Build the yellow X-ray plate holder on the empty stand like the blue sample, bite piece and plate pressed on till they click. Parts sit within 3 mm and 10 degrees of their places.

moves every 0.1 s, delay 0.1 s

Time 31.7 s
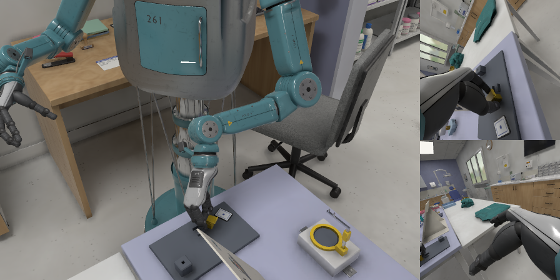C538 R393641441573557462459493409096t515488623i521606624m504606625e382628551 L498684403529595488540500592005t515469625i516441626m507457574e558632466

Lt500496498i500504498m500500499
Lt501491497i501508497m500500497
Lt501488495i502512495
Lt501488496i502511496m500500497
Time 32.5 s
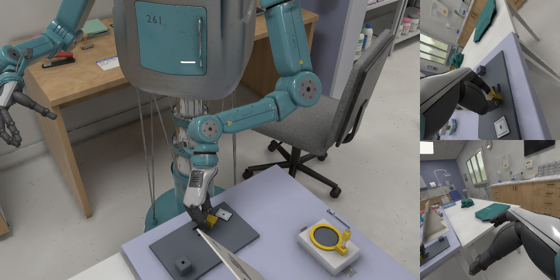C538 R393641441573557462459493409096t515488623i521606624m504606625e382628551 L498684403529595488540500592002t516466624i516443626m507456570e558632466

L513479498500504500500m500500497
L520472496500506500500
L527467494500508500500
L534467493500509500500m500500497
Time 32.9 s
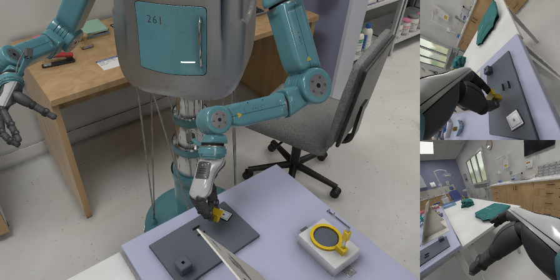C538 R393641441573557462459493409096t515488623i521606624m504606625e382628551 L503675401528595485545501589002t516466624i516442626m507456566e566629465

L539468493499510500500
L542471492499510499500
L543473491500510499500m500499498
L544476491500509500500
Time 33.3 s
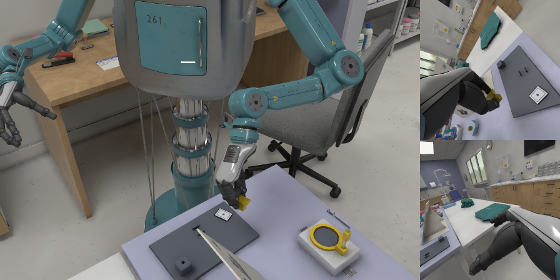C538 R393641441573557462459493409096t515488623i521606624m504606625e382628551 L519662398526594480558502582002t516466624i516442626m507456564e584617464

L545478491499509500500
L547481491499510500500
L548484491500510500500
L549488490500510500500
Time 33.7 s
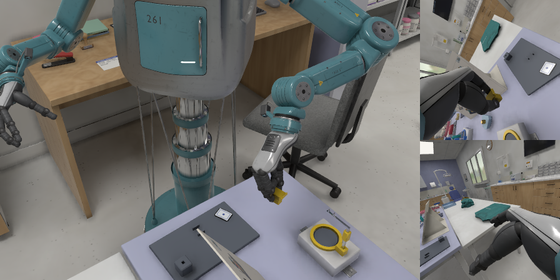C538 R393641441573557462459493409096t515488623i521606624m504606625e382628551 L538652394523594476569502572002t516466624i516442626m507455562e600597468

L548493490500509500500
L543499491499508500500
L536504492499507500500
L526508494499505500500
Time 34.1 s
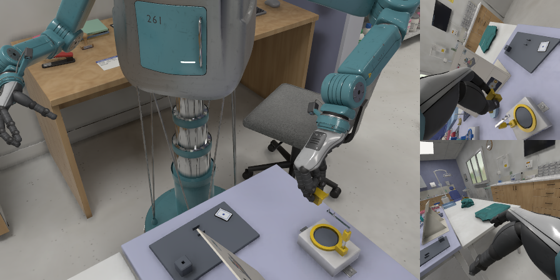C538 R393641441573557462459493409096t515488623i521606624m504606625e382628551 L558649390520594472578502562002t516466624i516442626m507455562e608578471

L516509496
L507507499500501499500
L501504500
hold
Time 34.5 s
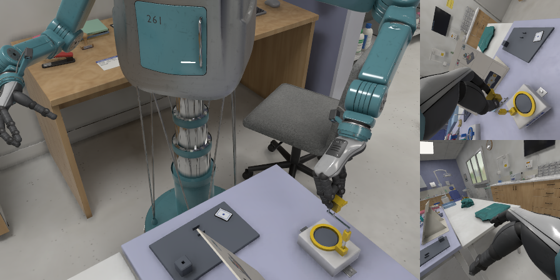C538 R393641441573557462459493409096t515488623i521606624m504606625e382628551 L566652388519594471581502558002t516466624i516442626m507455562e608577472

hold
hold
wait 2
L499500501
hold
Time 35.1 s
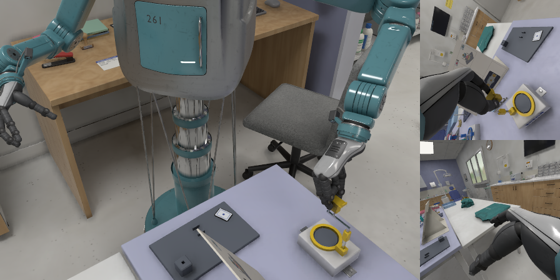C538 R393641441573557462459493409096t515488623i521606624m504606625e382628551 L565653388519594471582502558002t516466624i516442626m507455562e608577472

hold
hold
L501502500500501501500
L502504501
L502505501499500501500
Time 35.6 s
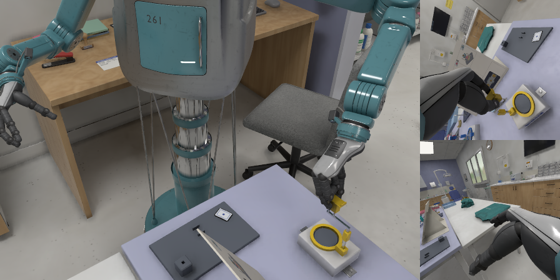C538 R393641441573557462459493409096t515488623i521606624m504606625e382628551 L565653388519594471582502558002t516466624i516442626m507455562e608577472

L501506501499500501500
L500506500
L499506500
L500505500
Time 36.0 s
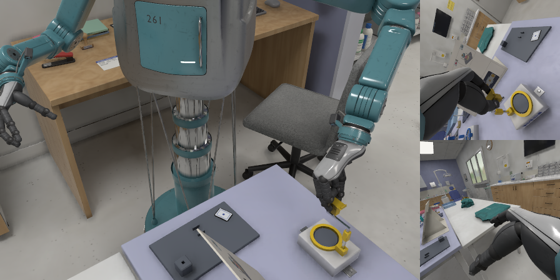C538 R393641441573557462459493409096t515488623i521606624m504606625e382628551 L566655389517594470582504557002t516466624i516442626m507455562e608578472

hold
hold
hold
Lt502481493i503520491m500500501
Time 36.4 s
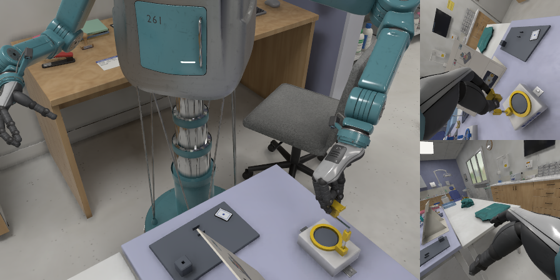C538 R393641441573557462459493409096t515488623i521606624m504606625e382628551 L566657389517594470582504557002t516466624i516442626m507455562e608579472

Lt504468485i506532482m500500502
L500501500t506459477i509540474m500500501
L500503500
L500505500
